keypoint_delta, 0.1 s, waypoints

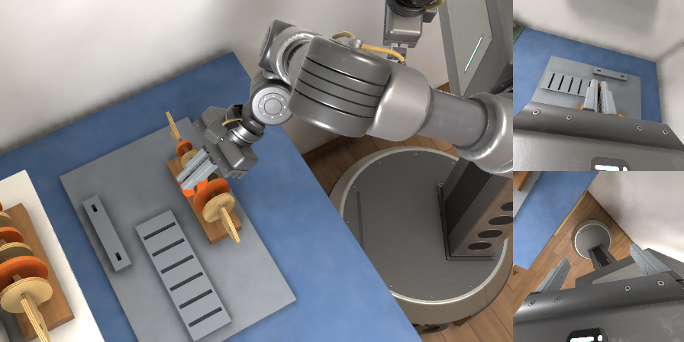R 218 889 676, -1 97 23, 9 -23 97, 110. L -105 1045 493, -67 64 -38, -50 0 87, 6. Base. Camera 1277, 1 90 44, 100 -1 0

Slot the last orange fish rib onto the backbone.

R500500501 L498507529502499497496499506 B500500500
